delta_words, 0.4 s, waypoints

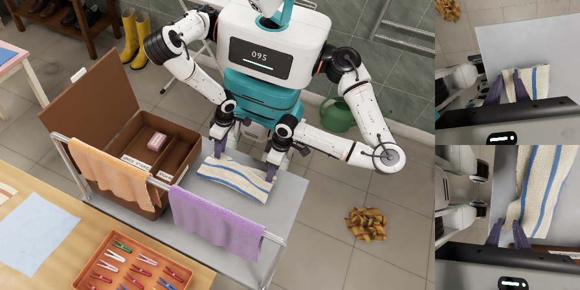R 48 1049 769, -4 100 -8, -44 -9 -89, 30. L 238 1048 666, -4 100 -8, -44 -9 -89, 30. Base. Camera 1066, 3 79 61, 100 -4 0

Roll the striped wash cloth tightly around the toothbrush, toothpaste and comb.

R down 5 near 1 L down 3 tipaway 0 B500500500
